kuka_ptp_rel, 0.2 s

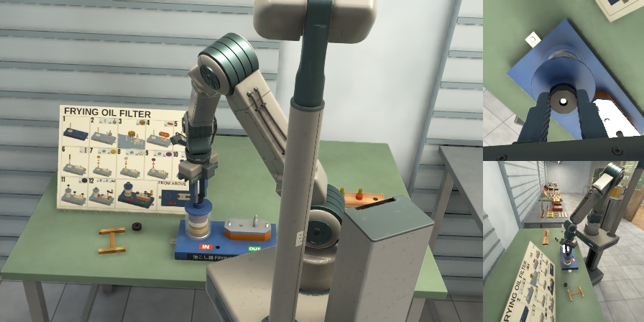R joints -56 30 -43 125 34 38 140, 434 137 161, -1 0 -100, 49 -87 0, 27. Torso joints 599. Base. Camera -713 564 1060, 76 -37 -54, -41 -91 4

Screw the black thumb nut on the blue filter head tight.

PTP_REL {A1 -0.06, A2 -0.01, A3 -0.05, A4 0.04, A5 0.08, A6 -0.05, A7 0.26}
GRIP(42.9)
